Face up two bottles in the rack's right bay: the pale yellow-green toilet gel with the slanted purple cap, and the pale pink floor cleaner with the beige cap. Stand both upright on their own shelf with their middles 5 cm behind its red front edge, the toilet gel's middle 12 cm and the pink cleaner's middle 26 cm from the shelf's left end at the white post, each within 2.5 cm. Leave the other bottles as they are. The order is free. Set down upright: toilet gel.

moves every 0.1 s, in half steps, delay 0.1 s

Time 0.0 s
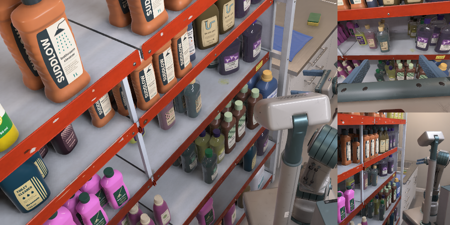C546 R584751512420528553555499584110e579720413

hold
Re508502493
Re522504483
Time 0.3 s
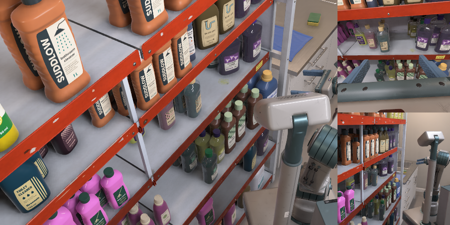C546 R584751512420528553555499584110e579720413

Re532506475
Re535508473
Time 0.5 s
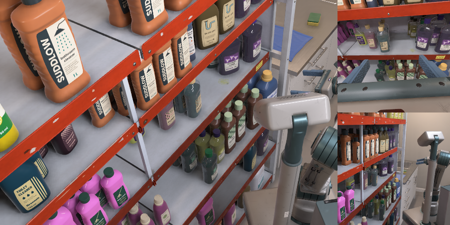C546 R584751512420527553555499584110e583720410

Re537510472
R498500501e540512473
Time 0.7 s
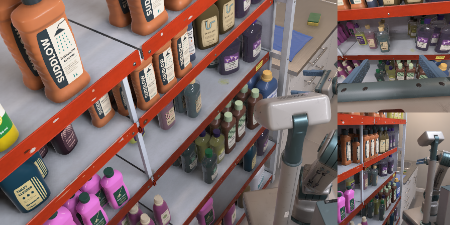C546 R584751512420527553555499584110e587721407

Re541514472
R499500498e544514472
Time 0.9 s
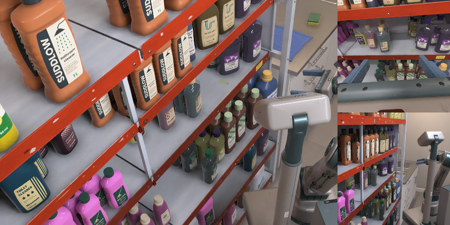C546 R584751512420527553555499584110e591723404

R499498498501500497500e546516471
R497500499501500497492e547518473
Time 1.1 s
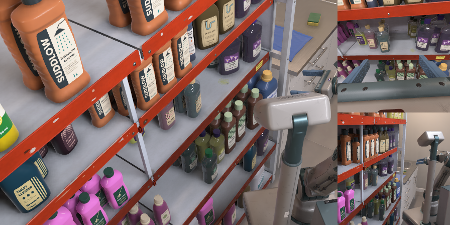C546 R584751512420527553555499584110e596724402

R482506501499502498500e529516479
R460516502496502498500e506510483
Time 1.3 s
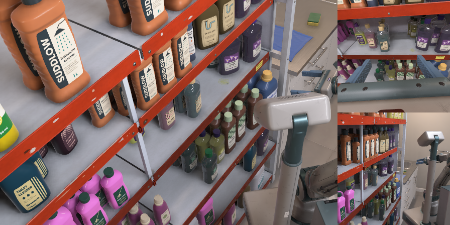C546 R583752512420528553555499583102e600726399

R432526502494502494500
R412532504492504491500
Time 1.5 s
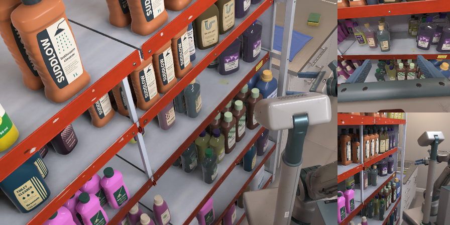C546 R578753513421529553555499583102e600726399

R404536505492504491500
R399538505492504491500
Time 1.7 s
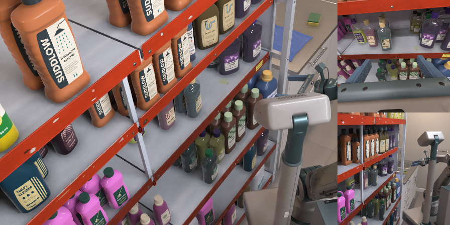C546 R569757513423534553557499582102e598727397

R397540506492504491500e498502497
R397540506492504491500e504498502
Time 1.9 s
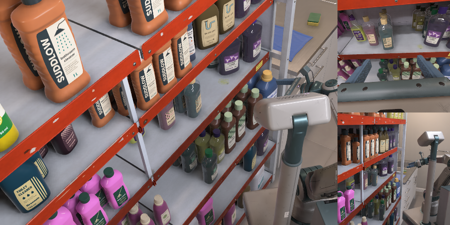C546 R555762514425539554558500581102e596727396

R396540504492504491500e498492513
R396538504492504491500e490486522
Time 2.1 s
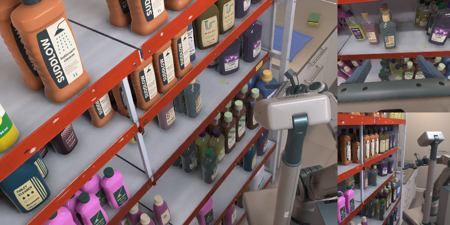C546 R545766514427543554559500581102e596727397

R395538505492504491500
R396538504492504491500
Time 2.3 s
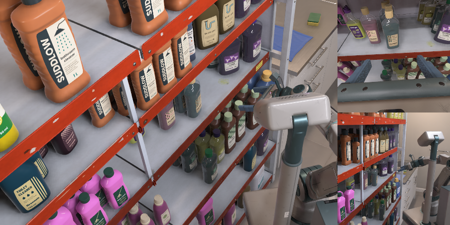C546 R534769515430547553560500580102e595725400

R397540506492504491500
R397538506492504491500
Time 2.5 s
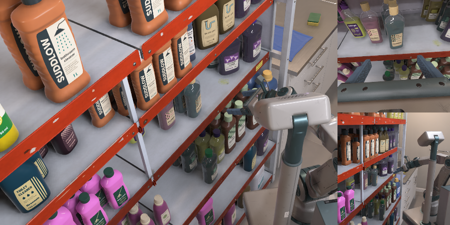C546 R523774515432551553562500579102e593723405

R397538506493504492500
R397538506494504494500
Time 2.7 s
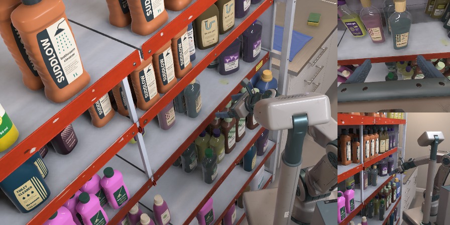C546 R512778516435554553563500578102e589720411

R399538510498504497500
R403536512501504502500
